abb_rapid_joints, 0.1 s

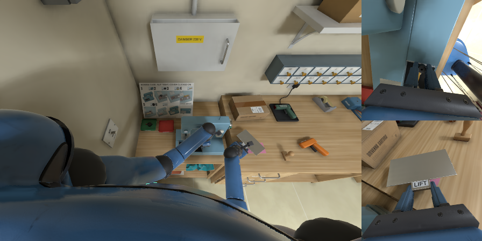R joints -6 -7 93 -44 -56 -116, 506 -302 923, 56 -52 -65, -68 -73 0, 44. L joints -34 19 70 0 -89 142, 469 -42 895, 0 0 -100, -95 -32 0, 20. Torso joints 832. Base. Head 15 57. Camera 97 18 1744, 52 14 -84, 25 -97 0
T_ROB_R: MoveAbsJ [-5.5,-7.5,92.6,-43.6,-56.1,-116.1], vmax, fine, tool0;
T_ROB_R: g_MoveTo 43.6;
T_ROB_L: MoveAbsJ [-33.7,18.6,70.0,-0.3,-88.6,142.4], vmax, fine, tool0;
T_ROB_L: g_MoveTo 20.1;
Set_torso [831.8];
Set_base [0.0,0.0,0.0];
Set_head [14.7,57.4];

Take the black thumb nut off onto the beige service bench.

T_ROB_R: MoveAbsJ [-5.7,-7.7,92.7,-43.9,-55.7,-115.5], vmax, fine, tool0;
T_ROB_R: g_MoveTo 33.6;
T_ROB_L: MoveAbsJ [-35.5,21.5,64.6,-0.2,-86.1,141.0], vmax, fine, tool0;
T_ROB_L: g_MoveTo 0.2;
Set_head [14.6,57.4];
